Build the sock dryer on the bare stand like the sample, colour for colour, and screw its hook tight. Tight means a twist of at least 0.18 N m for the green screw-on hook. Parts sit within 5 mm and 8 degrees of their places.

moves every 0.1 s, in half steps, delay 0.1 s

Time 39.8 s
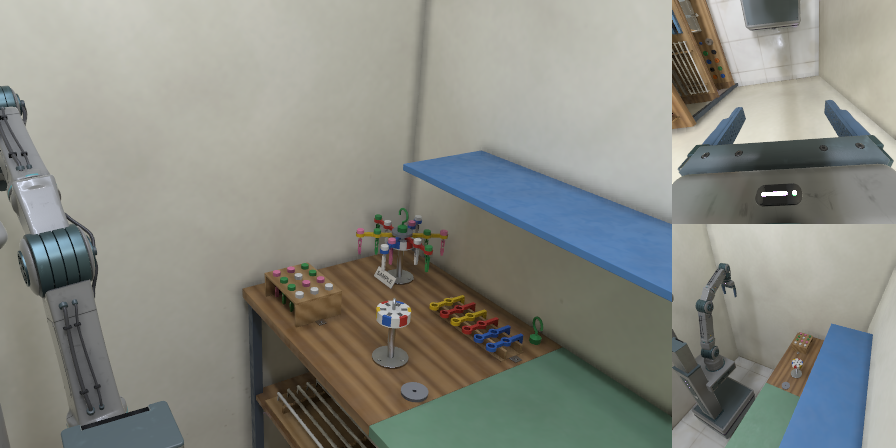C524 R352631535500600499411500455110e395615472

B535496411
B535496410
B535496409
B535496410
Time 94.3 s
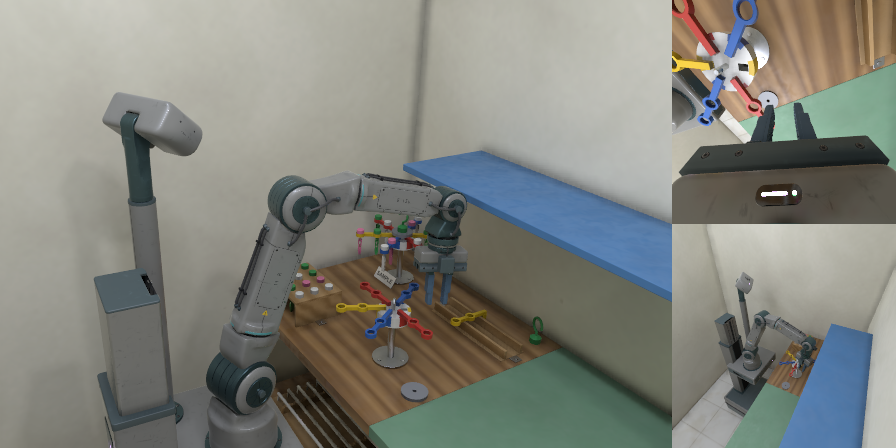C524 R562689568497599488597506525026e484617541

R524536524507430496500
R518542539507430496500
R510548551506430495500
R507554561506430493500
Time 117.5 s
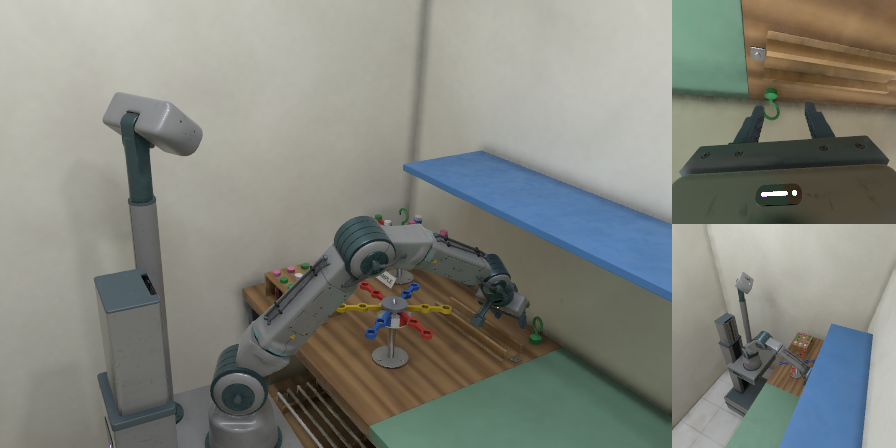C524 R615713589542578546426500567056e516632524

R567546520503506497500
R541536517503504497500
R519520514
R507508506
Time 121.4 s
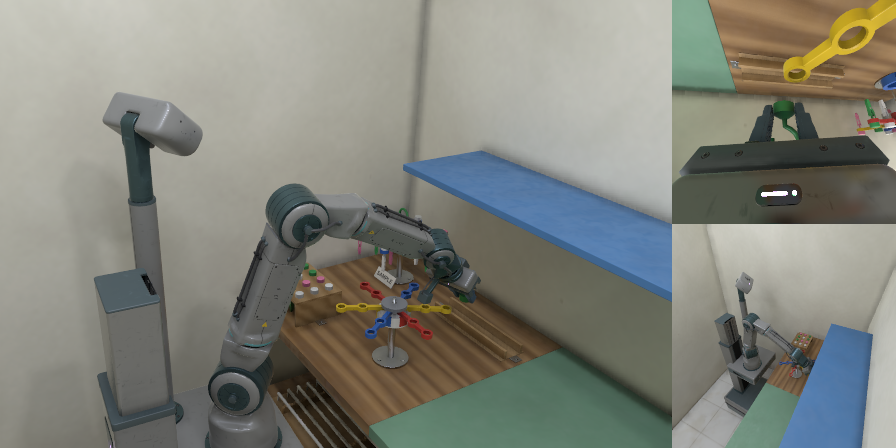C524 R580693585544577547427500568029e484615520

R393458480
R393462480501496502500
R391468480501496502500
R392476478500494500500
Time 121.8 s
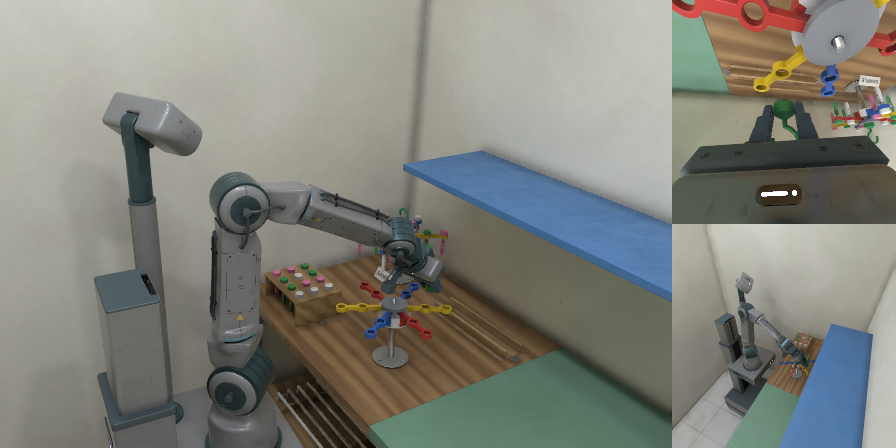C524 R558685581543576548425500566029e458611524

R403492481
R423506485500496500500
R454520492e457510506
R480526496e486504504
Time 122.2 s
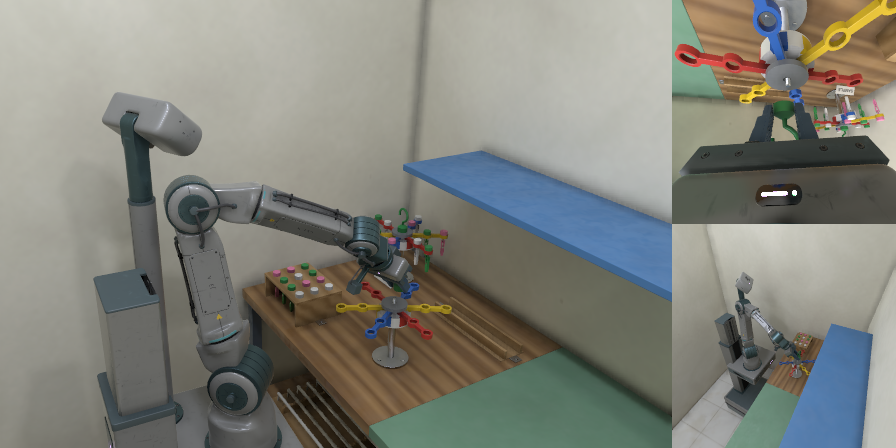C524 R540684577542576549423501564029e435614528

R496520499
hold
hold
hold
R500500500
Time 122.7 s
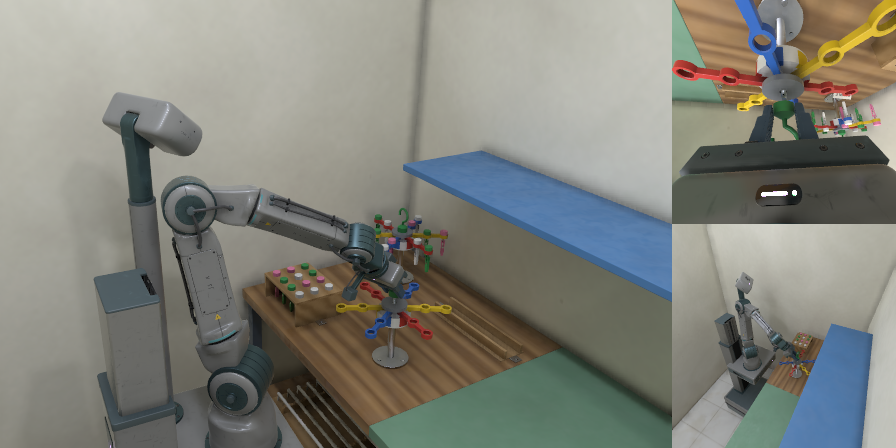C524 R539687577541576549423500564029e433614528

R500502500
R499506502502500501500
R499508502502500499500
R500508500504500499500
R500510500502500499500
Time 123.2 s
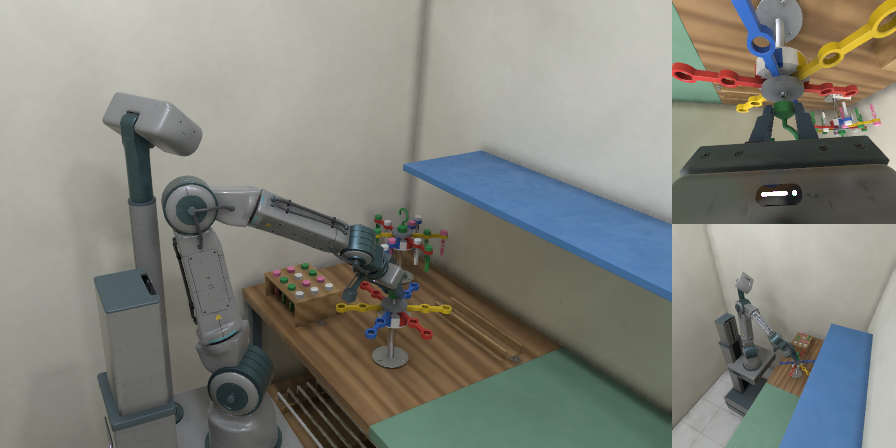C524 R539688577542576550423500564029e434614528

R500512500
R500512500
R500510500
R500510500
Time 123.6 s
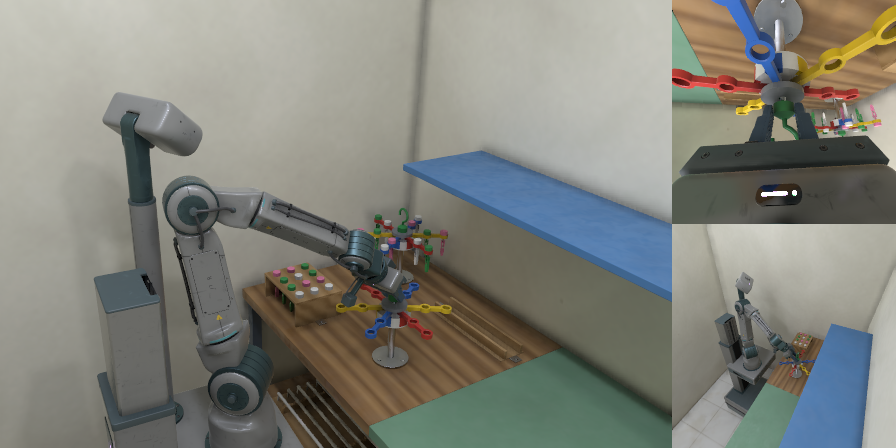C524 R539690577542575551423500564029e434614527

R500512500
hold
hold
R498502499500500500527
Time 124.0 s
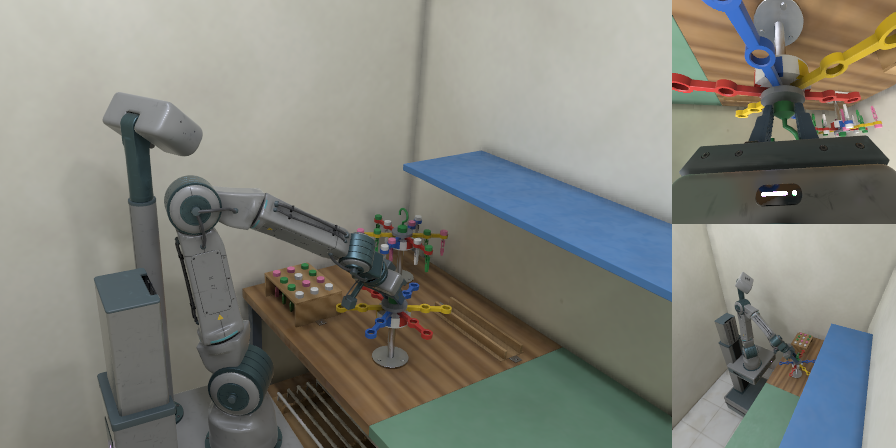C524 R539692577542575551423500564029e435614527

hold
hold
hold
R500500500499500502500
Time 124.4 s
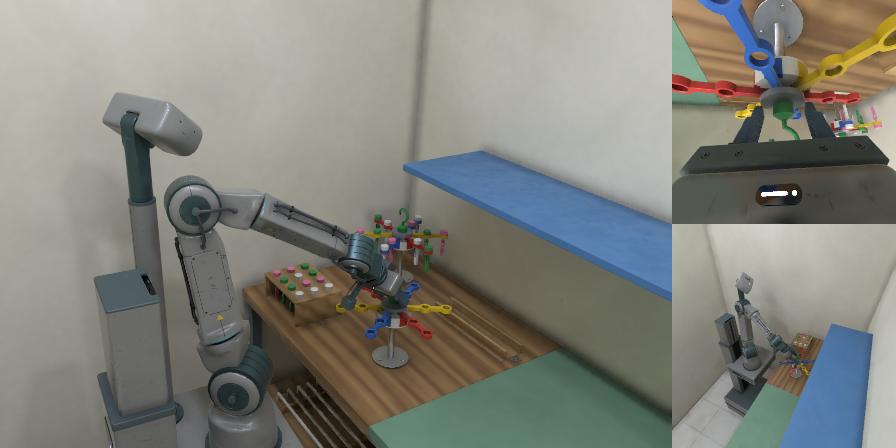C524 R538692577542575551423500564056e435614527

R500500500491500510500
R502500501480500517500
R502502501473500521500
R502502499473500521500
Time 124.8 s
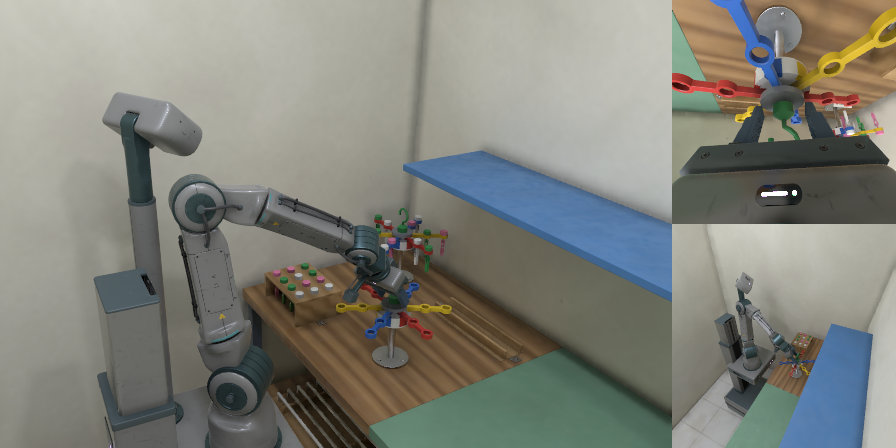C524 R538692577537581546423499564056e437613528

R501502498473500521500
R500502500475500522500
R500504500474500524500
R502504501474500524500
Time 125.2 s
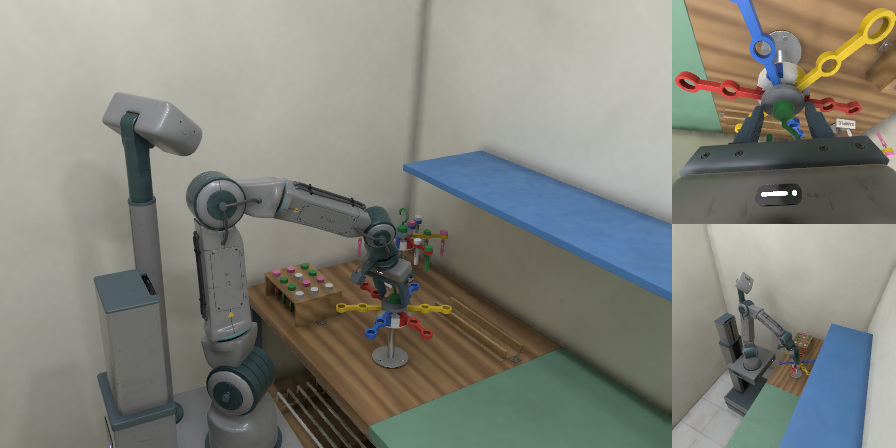C524 R538693577522593528423499564056e446612530

R502502499473500521500
R500502500473500521500
R500502500475500522500
R502502499475494520500
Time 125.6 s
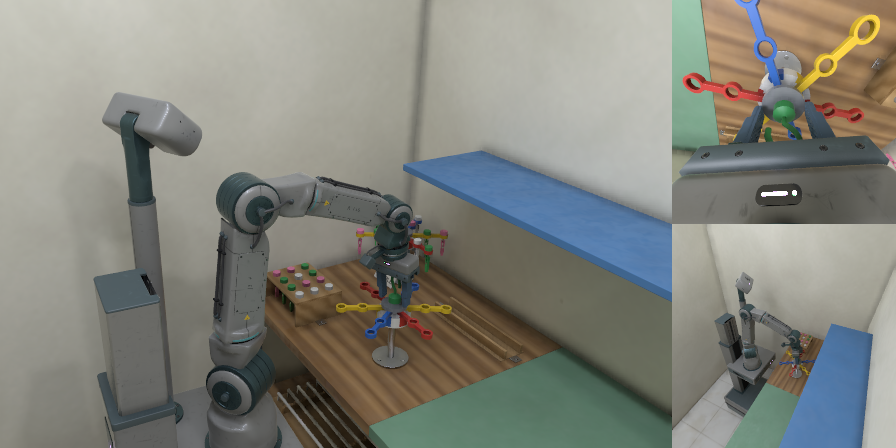C524 R538693577507599509423499564056e462611525

R502502499482458511500
R500502500493416504500e536506484
R498500499500394500500
R498500499500390500500
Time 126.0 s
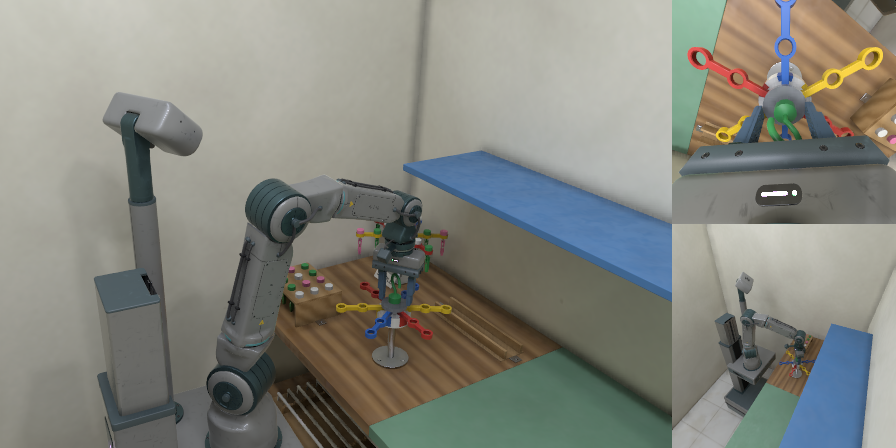C524 R539693577499600500405499531056e476613521

R499500502500390500500
R500500500500388500500e516504482
R501500498501388498500
R500500500501396498500
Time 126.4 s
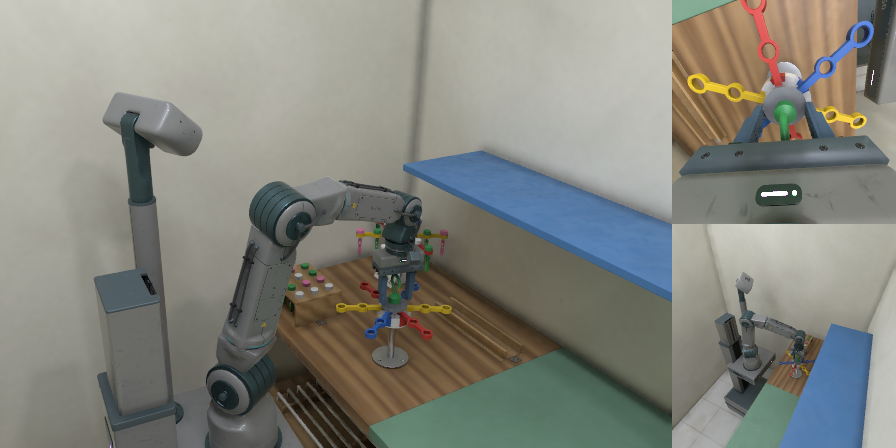C524 R539693577499600500411499455056e478613518

R499500502500432500500
hold
hold
R500500500
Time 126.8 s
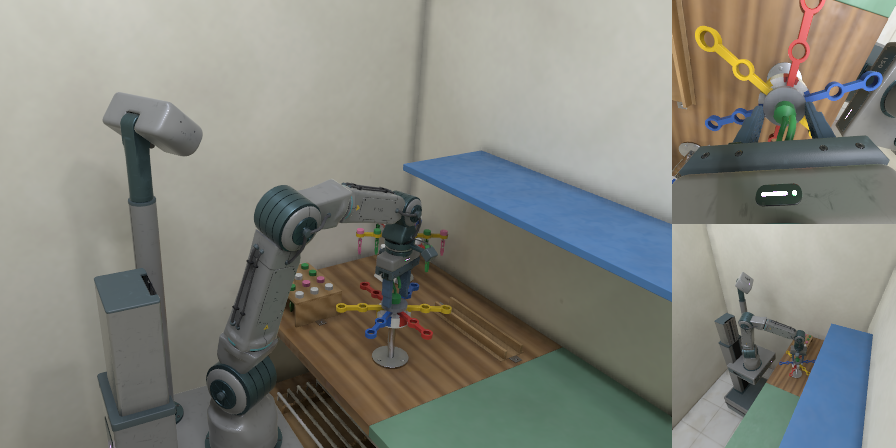C524 R539693577499600500435500424056e480614515

R500500500500500500460
R500500500500500500460
R500500500500500500460
R502500501500500500471
R502500501500508500500
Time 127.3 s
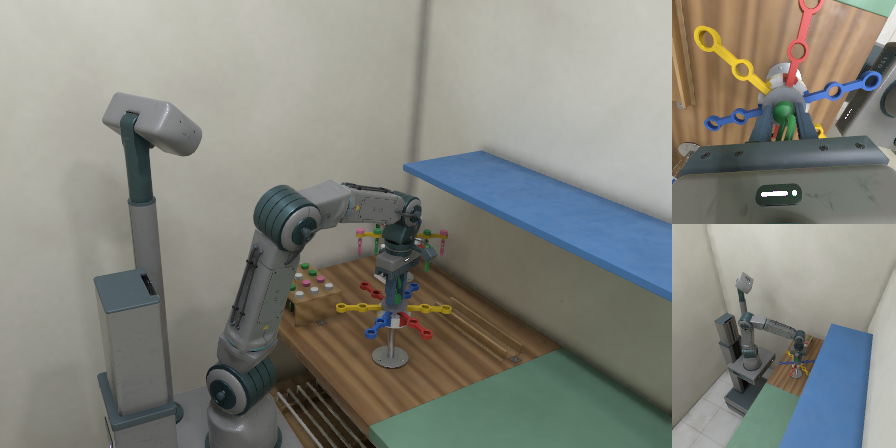C524 R539693577499600500435499424029e480614515

R502500501500544500500
R502500501500584500500
R502500501500606500500
R502500501500612500500
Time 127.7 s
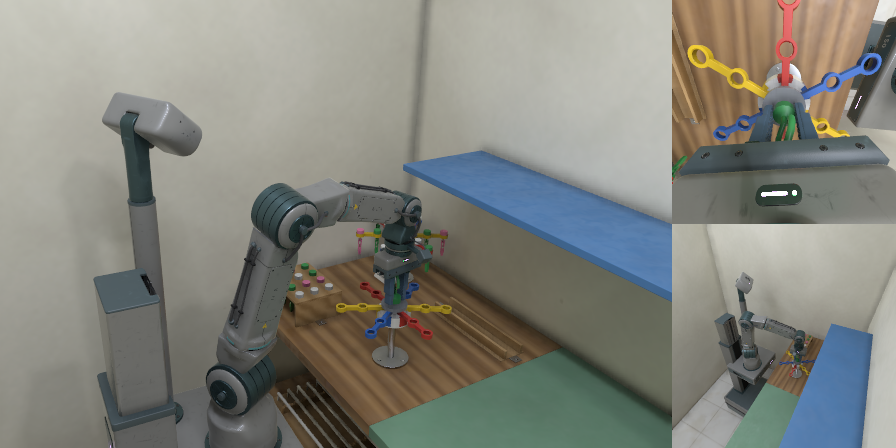C524 R539693577499600500417499445029e479613517

R502500501500614500500
R502500501500614500500
R504500501500614500500
R504500501500614500500
